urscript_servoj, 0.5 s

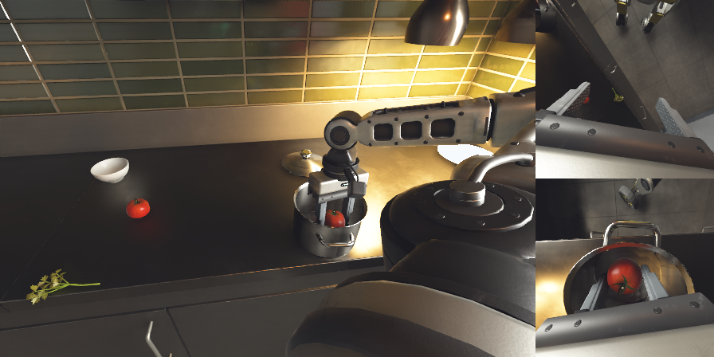R joints 71 114 -87 123 93 -78 43, 211 -466 74, -9 6 -99, 57 82 0, 53. L joints 148 2 -104 67 148 -104 65, 340 -33 454, 0 0 -100, 0 100 0, 110. Torso joints 475. Camera 93 -70 464, 49 -65 -58, -80 -61 0
servoj([1.2337, 1.9907, -1.5146, 2.1412, 1.6256, -1.3628, 0.7449]) # right
rq_move(133) # right
servoj([2.5816, 0.0328, -1.8191, 1.1690, 2.5749, -1.8073, 1.1310]) # left
rq_move(0) # left
set_torso([0.475])

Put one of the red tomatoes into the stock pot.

servoj([1.1784, 1.9378, -1.6169, 2.1071, 1.5568, -1.2198, 0.7626]) # right
rq_move(134) # right
